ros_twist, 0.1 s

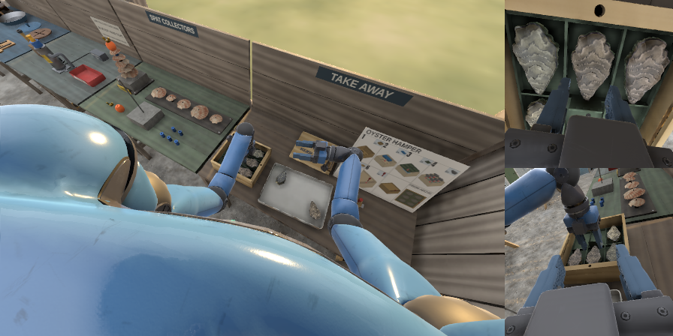R 563 -3 239, -9 98 -20, 99 7 -13, 66. L 521 232 84, 0 0 -100, -98 18 0, 47. Base. Camera 90 24 878, 43 17 -89, 38 -93 0

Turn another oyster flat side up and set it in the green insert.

right_twist: {linear: {x: -0.073, y: 0.033, z: -0.152}, angular: {x: -1.10, y: -1.34, z: 0.64}}
right_gripper: {position: 0.063}
left_twist: {linear: {x: -0.002, y: -0.001, z: 0.066}, angular: {x: 0.00, y: 0.00, z: 0.00}}
left_gripper: {position: 0.047}
cmd_vel: {linear: {x: 0.000, y: 0.000}, angular: {z: 0.00}}
